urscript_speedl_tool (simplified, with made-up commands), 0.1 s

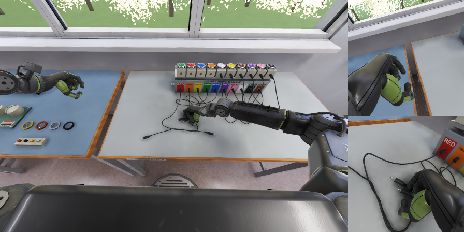R 77 561 347, -36 90 -24, -52 2 85, 13, tips 17 27 106, 17 66 108, 6 44 74, -10 40 66, -22 40 59. L -405 367 383, 40 90 14, 16 8 -98, 13, tips 17 -27 107, 17 -67 108, 6 -44 74, -10 -40 66, -21 -39 59. Base. Head 1 56. Camera 559, 0 83 56, 100 0 0

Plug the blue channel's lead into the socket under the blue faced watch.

right: speedl(in_tool([0.000, 0.000, 0.000, 0.00, 0.00, 0.00]), a=5)
right: rq_move(221)
right: set_thumb([0.000, 0.000, 0.000])
right: set_index([0.000, 0.000, 0.000])
right: set_middle([0.000, 0.000, 0.000])
right: set_ring([0.000, 0.000, 0.000])
right: set_little([0.000, 0.000, 0.000])
left: speedl(in_tool([0.000, 0.000, 0.000, 0.00, 0.00, 0.00]), a=5)
left: rq_move(221)
left: set_thumb([0.000, 0.000, 0.000])
left: set_index([0.000, 0.000, 0.000])
left: set_middle([0.000, 0.000, 0.000])
left: set_ring([0.000, 0.000, 0.000])
left: set_little([0.000, 0.000, 0.000])
set_base([0.000, 0.000, 0.00])
set_head([0.00, 0.00])
